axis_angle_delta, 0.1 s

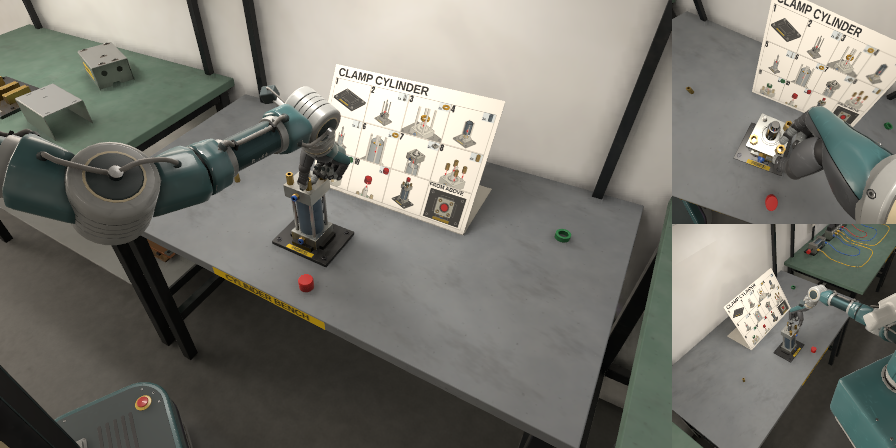R 659 -94 193, -33 19 -93, 87 45 -21, 8, tips 15 30 124, 15 64 126, 6 43 73, -10 40 64, -22 39 58. Base. Camera 382 -809 771, 31 67 -67, 89 -46 -6

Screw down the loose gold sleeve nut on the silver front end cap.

position: 0.1 0.2 0.0; rotation: 0.03 0.00 1.00 12.7; gripper: 0.9; thumb: -0.1 0.0 0.0; index: 0.0 0.0 0.0; middle: 0.0 0.0 0.1; ring: 0.0 0.0 0.1; little: 0.0 0.0 0.1
